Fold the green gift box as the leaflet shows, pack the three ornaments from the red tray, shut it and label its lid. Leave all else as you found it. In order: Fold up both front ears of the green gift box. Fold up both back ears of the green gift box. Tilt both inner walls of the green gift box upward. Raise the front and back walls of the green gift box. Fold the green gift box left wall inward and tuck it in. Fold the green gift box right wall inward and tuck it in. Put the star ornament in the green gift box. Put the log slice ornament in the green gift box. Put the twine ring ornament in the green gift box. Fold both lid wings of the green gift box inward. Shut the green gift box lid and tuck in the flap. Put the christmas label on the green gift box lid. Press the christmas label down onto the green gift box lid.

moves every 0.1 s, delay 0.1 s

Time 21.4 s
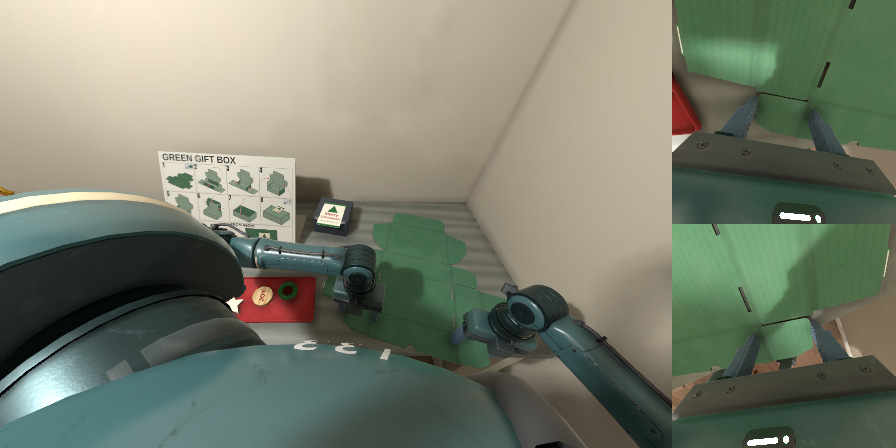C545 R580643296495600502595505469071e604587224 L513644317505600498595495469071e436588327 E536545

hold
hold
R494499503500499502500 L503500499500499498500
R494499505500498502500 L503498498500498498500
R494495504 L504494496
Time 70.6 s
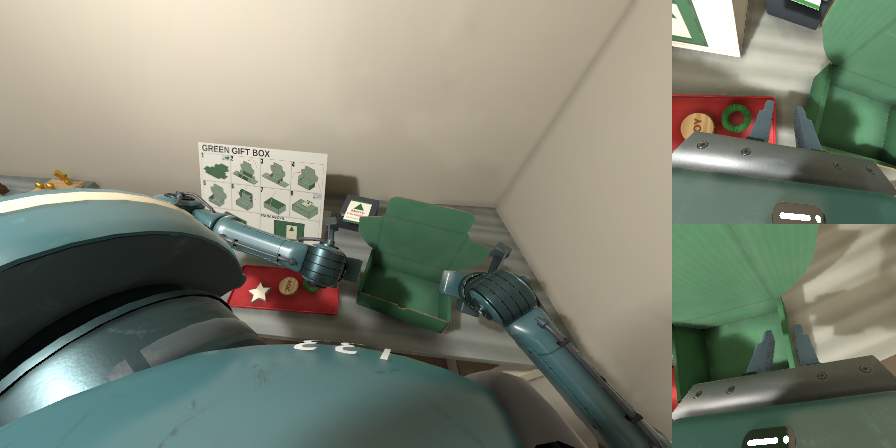C545 R573619322521582554593500463028e596592229 L503621339517582555596500471028e423572333 E536545

R529500494500504500500e512493488 B486507523
R529501493500504500500e512492488 B486507522
R528500494500505500500 B486507522
R525500493500505500500 B487506521
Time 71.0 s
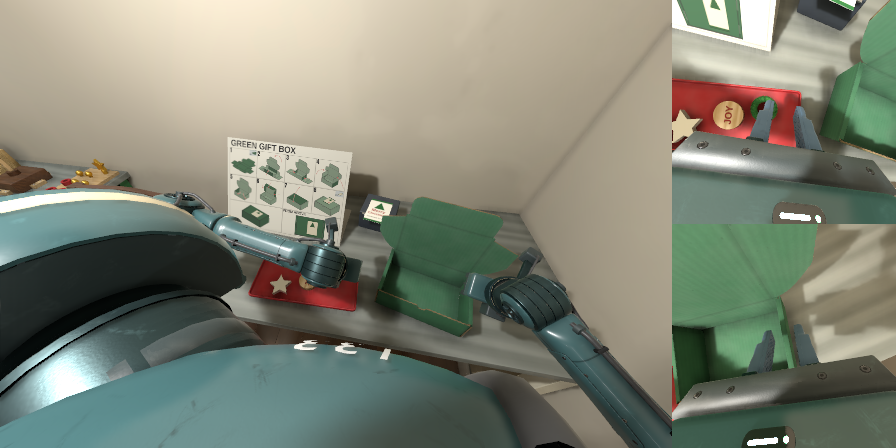C545 R585620320525582552590500457028e601589224 L503621339517582555596500471028e423572333 E536545

R525500493500504500500 L500500500 B488506520
R522500494500503500500 B489505517
R519501495500503500500 B490504515
R516500495500503500500 B492504513
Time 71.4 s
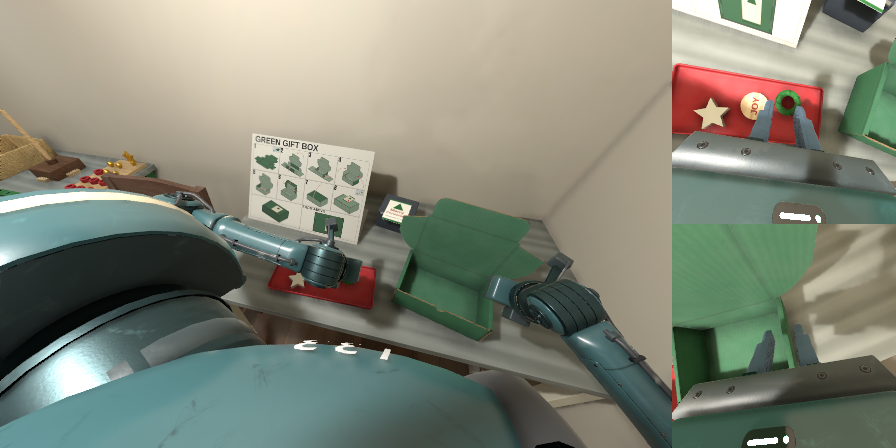C545 R596619317528582550587500451028e604588219 L503622339517582555596500471028e423572333 E536545

R513500496 B493503511
R509501497500501500500 B495503508
R506500498500501499500 B497502505
R503500499
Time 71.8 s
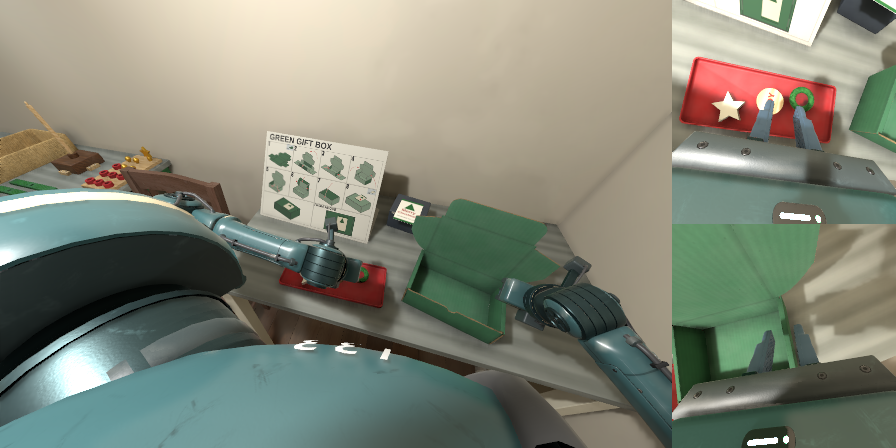C545 R602619315529582550586500449028e606587217 L503622339517582555596500471028e423572333 E536545

hold
hold
hold
hold
